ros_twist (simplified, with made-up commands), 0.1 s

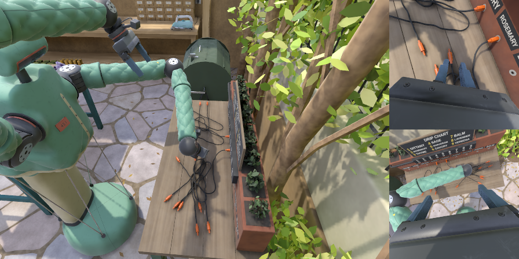R 555 33 1381, 50 0 -87, 1 -100 0, 110. L 791 63 867, 31 55 -78, 87 -49 0, 26. Base. Camera 817 -718 1761, -7 73 -68, 100 8 -1

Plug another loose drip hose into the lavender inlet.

right_twist: {linear: {x: 0.000, y: 0.000, z: 0.000}, angular: {x: 0.00, y: 0.00, z: 0.00}}
right_gripper: {position: 0.110}
left_twist: {linear: {x: -0.101, y: -0.049, z: -0.019}, angular: {x: -0.02, y: -0.01, z: 1.24}}
left_gripper: {position: 0.026}
cmd_vel: {linear: {x: 0.000, y: 0.000}, angular: {z: 0.00}}
